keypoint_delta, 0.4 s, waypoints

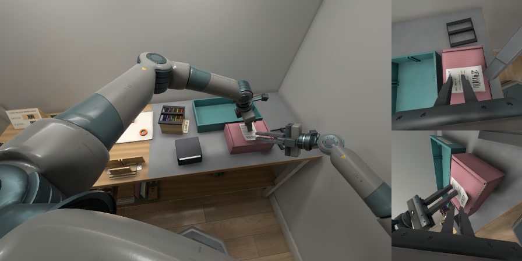R 294 600 443, -71 49 51, 10 79 -61, 13. L 273 635 529, 36 93 9, 17 3 -99, 27. Base. Head 21 51. Camera 730, 0 78 62, 100 0 0

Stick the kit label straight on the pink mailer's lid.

R513428436498498500498498501 L504474477499499504501499495 B500500500 E499500
